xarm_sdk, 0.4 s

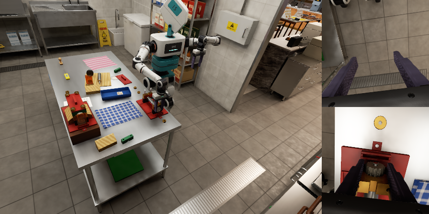R 570 -403 62, 0 -1 -100, -1 -100 1, 50. L 372 125 266, 0 0 -100, -1 100 0, 80. Base. Camera 1465 -1073 1005, -61 47 -63, 54 84 10
right.set_servo_cartesian([570.2, -402.9, 62.0, 179.6, -0.1, -0.5])
right.set_gripper_position(332)
left.set_servo_cartesian([372.1, 125.1, 265.7, -179.9, -0.2, -179.5])
left.set_gripper_position(533)
base.move(0.0, 0.0, 0.0)

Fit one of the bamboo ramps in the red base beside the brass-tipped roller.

right.set_servo_cartesian([568.7, -406.0, 146.9, 179.5, -0.1, 0.0])
right.set_gripper_position(565)
left.set_servo_cartesian([372.0, 125.2, 265.8, -179.9, -0.2, -179.5])
base.move(-0.2, 0.0, 0.0)
